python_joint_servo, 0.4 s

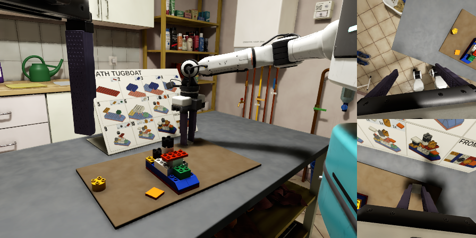R joints 75 73 -87 80 -92 79 -149, 449 -517 23, 0 0 -100, -41 -91 0, 31. L joints 113 29 -95 100 -70 92 -110, 430 99 234, 0 0 -100, 0 -100 0, 128. Torso joints 342. Base. Camera 236 251 318, 30 -92 -26, -95 -32 3
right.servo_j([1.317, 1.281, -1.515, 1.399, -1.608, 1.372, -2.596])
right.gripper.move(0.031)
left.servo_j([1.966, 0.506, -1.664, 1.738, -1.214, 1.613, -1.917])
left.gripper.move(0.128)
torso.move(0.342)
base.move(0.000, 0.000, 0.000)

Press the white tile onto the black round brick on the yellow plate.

right.servo_j([1.373, 1.268, -1.477, 1.515, -1.623, 1.469, -2.432])
right.gripper.move(0.000)
